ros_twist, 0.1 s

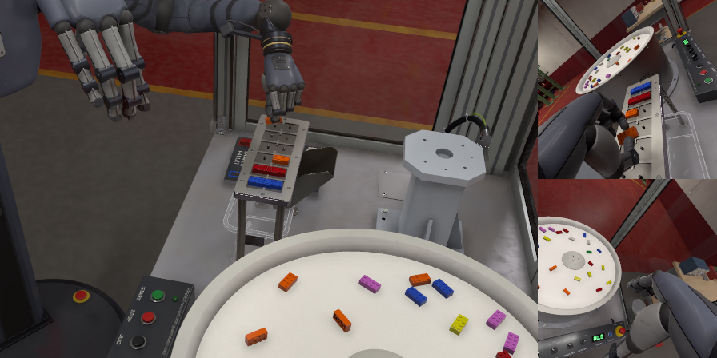R 611 -11 1379, 0 0 -100, 100 0 0, 96, tips 15 -12 123, 21 106 124, 4 106 125, -13 107 122, -28 104 102. L 388 470 1012, 20 -17 -97, -83 50 -26, 4, tips 18 -32 107, 18 -59 108, 6 -45 63, -10 -43 56, -22 -42 51. Base. Camera 1146 -297 1721, -55 56 -62, 68 73 6

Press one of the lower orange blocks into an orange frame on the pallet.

right_twist: {linear: {x: 0.000, y: 0.000, z: 0.000}, angular: {x: 0.00, y: 0.00, z: 0.00}}
right_gripper: {position: 0.096}
right_thumb: {thumb_x: 0.000, thumb_y: 0.000, thumb_z: 0.000}
right_index: {index_x: 0.000, index_y: 0.000, index_z: 0.000}
right_middle: {middle_x: 0.000, middle_y: 0.000, middle_z: 0.000}
right_ring: {ring_x: 0.000, ring_y: 0.000, ring_z: 0.000}
right_little: {little_x: 0.000, little_y: 0.000, little_z: 0.000}
left_twist: {linear: {x: -0.136, y: 0.134, z: 0.017}, angular: {x: -0.04, y: 0.21, z: 0.62}}
left_gripper: {position: 0.000}
left_thumb: {thumb_x: 0.000, thumb_y: 0.000, thumb_z: 0.000}
left_index: {index_x: 0.000, index_y: 0.000, index_z: 0.000}
left_middle: {middle_x: 0.000, middle_y: 0.000, middle_z: 0.000}
left_ring: {ring_x: 0.000, ring_y: 0.000, ring_z: 0.000}
left_little: {little_x: 0.000, little_y: 0.000, little_z: 0.000}
cmd_vel: {linear: {x: 0.000, y: 0.000}, angular: {z: 0.00}}
